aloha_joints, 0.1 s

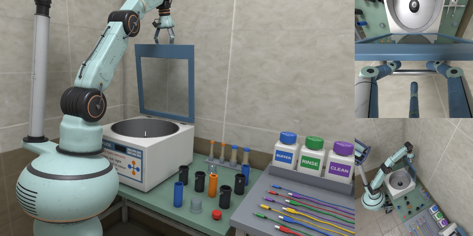R joints -6 23 34 -2 102 -55, 549 47 1345, 21 0 -98, 48 87 11, 59, tips 0 -39 146, 31 20 147, -32 19 147. Torso joints 267. Base. Camera -602 -764 1296, 82 52 -24, 54 -84 4
[-0.105, 0.400, 0.596, -0.038, 1.786, -0.962, 0.42, 0.000, -0.039, 0.146, 0.031, 0.020, 0.147, -0.032, 0.019, 0.147, 0.267, 0.000, 0.000, 0.000]

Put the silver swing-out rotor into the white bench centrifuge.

[-0.113, 0.346, 0.613, -0.048, 1.779, -0.959, 0.41, 0.000, -0.037, 0.146, 0.031, 0.019, 0.147, -0.032, 0.019, 0.146, 0.267, 0.000, 0.000, 0.000]
